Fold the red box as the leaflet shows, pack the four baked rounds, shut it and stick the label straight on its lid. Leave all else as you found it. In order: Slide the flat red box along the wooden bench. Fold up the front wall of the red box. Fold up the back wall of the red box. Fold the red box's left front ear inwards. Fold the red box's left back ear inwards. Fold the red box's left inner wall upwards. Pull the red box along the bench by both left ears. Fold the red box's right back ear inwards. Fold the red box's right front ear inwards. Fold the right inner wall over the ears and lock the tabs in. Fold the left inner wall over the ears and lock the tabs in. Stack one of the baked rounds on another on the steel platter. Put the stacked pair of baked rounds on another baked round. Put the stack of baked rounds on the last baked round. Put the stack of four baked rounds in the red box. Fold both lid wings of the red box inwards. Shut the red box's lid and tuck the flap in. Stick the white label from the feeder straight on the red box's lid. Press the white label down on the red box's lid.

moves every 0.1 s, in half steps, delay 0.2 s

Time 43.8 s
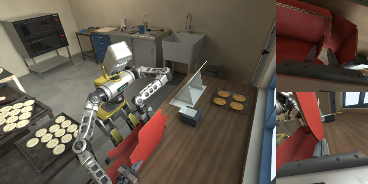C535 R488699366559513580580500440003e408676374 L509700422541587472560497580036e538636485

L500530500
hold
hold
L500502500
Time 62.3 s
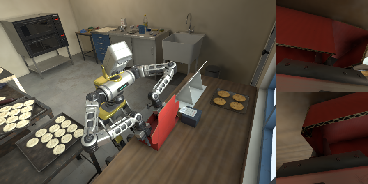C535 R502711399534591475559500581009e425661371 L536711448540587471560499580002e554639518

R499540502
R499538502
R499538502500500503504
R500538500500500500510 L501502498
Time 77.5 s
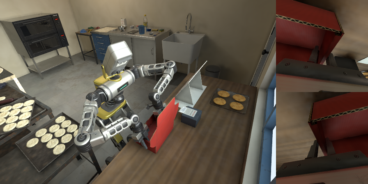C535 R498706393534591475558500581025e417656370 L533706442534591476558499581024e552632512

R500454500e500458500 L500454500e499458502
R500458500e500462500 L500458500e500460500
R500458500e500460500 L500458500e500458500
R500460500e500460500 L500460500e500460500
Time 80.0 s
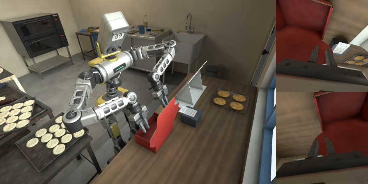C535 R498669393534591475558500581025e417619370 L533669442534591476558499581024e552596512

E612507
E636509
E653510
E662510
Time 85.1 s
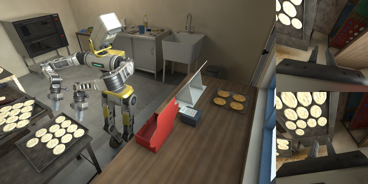C535 R335669455478591464585500448025e306619534 L386669423479591464585499448024e458596410

B494500458
B495500464
R501500498 B496500470
L501500498 B497500476
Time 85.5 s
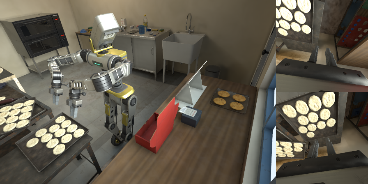C535 R329669469474591467579500438025e309619549 L376669432475591467578499438024e447596410

B498500482
R499500497 L501500498 B498500488
hold
hold
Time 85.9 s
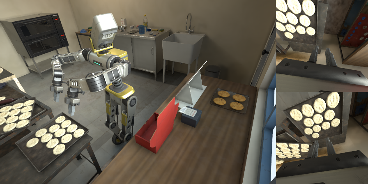C535 R327669477471591469574500433025e313619560 L371669437473591469574499433024e439596410

hold
hold
hold
hold
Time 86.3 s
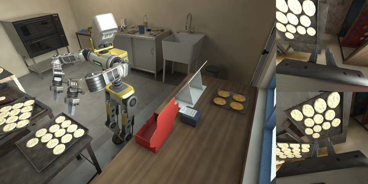C535 R327669477471591469574500433025e313619560 L371669437472591469574499433024e439596410

B495500499
B485500498
B474500496
B463500494
B454500492
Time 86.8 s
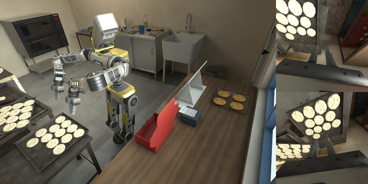C535 R330669482471591470573500432025e317619565 L374669441472591469573499432024e442596414

B446501491
B440501490
B435501489
B433501488
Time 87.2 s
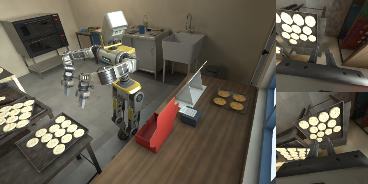C535 R345669501470591470572500430025e334619584 L388669459472591470572499430024e455596430

B434501488
B436500489
B439500490
B445500491
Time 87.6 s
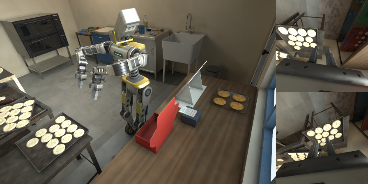C535 R364669524469591471569500428025e356619608 L406669481470591470569499428024e472596450

B453501492
B462501493
B472500495
B483500497
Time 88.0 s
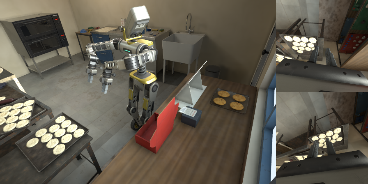C535 R378669540469591472568500426025e370619622 L419669495470591471567499426024e482596462

B493500499
hold
B499500500
B498500500
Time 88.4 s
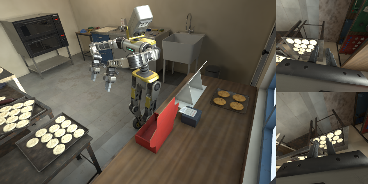C535 R382669545468591472567500426025e377619629 L423669500469591471567499426024e487596467

B496500499
B495500499
B494500499
B494500499
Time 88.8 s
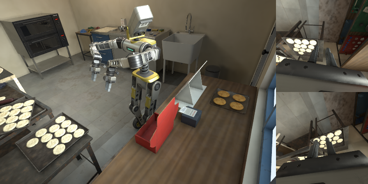C535 R383669546468591472567500426025e378619629 L423669501469591471567499426024e488596468

B493500499
B492500499
B492500499
B492500498
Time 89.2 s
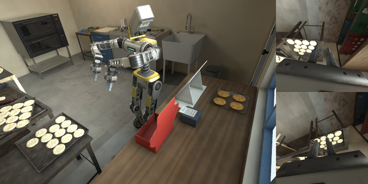C535 R385669548468591472567500425025e380619631 L425669503469591472567499425024e490596469

B491500498
B490500498
B490500499
B490500499
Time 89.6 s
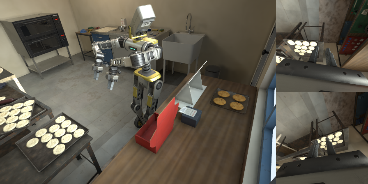C535 R388669551468591472566500425025e383619634 L428669505469591472566499425024e492596472

B489500498
B489500498
B489500498
B489500498
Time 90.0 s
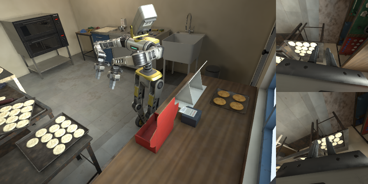C535 R391669555468591473566500425025e387619639 L431669509469591472566499425024e495596475

B489500498
B490500498
B490500498
B490500499
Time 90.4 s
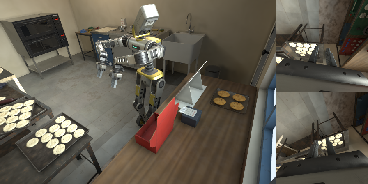C535 R395669558468591473565500424025e391619642 L434669513469591472565499424024e498596478

B490500499
B491500498
B492500498
B492500499
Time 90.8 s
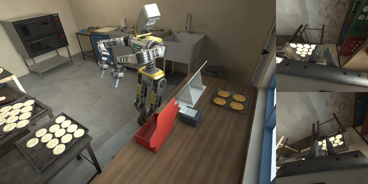C535 R398669561468591473565500424025e395619645 L437669516469591472565499424024e501596481

B493500499
B493500499
B494500499
B495500499
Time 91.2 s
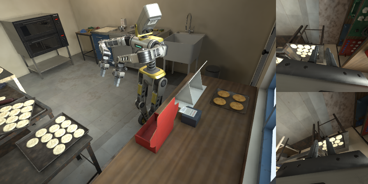C535 R400669564468591473565500424025e397619648 L439669518469591472565499424024e503596483

B497500499
B497500500
hold
hold
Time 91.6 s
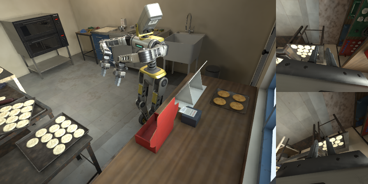C535 R401669565468591473565500424025e399619649 L440669519469591472565499424024e504596484

hold
hold
hold
hold
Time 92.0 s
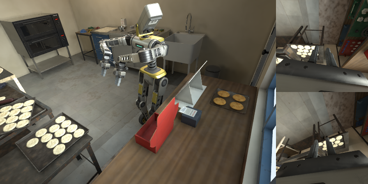C535 R402669565468591473565500424025e399619649 L441669519469591472565499424024e504596484

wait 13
B500500503
B499500513
B497500527
R501500498 B496500542
L503500499 B495500554
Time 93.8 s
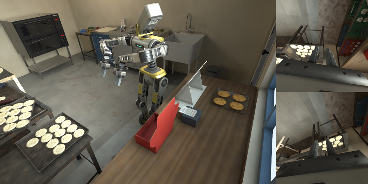C535 R403669563468591472567500425025e397619645 L443669518469591472566499425024e509596484

R501500498 B494500563
R501500498 L501500498 B494499569
B493500573
B493500574
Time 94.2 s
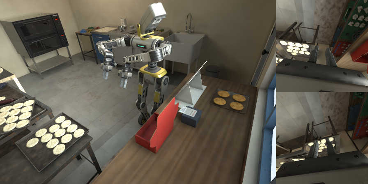C535 R412669545474591468578500438025e393620624 L459669508475591467578499437024e532596487

B493500571
B494500566
B495500557
B496499546
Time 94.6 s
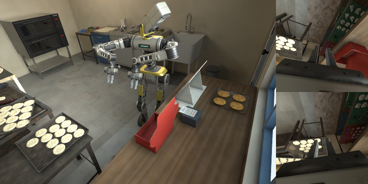C535 R428669526481591463590501456025e392620599 L482669500482591462590499456024e558596494

B497499534
R498500501 L498500501 B498499520
R498500501
L498500501
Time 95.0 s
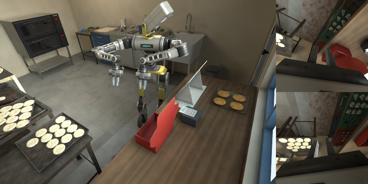C535 R439669517486591460595501468025e394620587 L496669497487591460595499468024e569596501

R498500501
hold
hold
hold
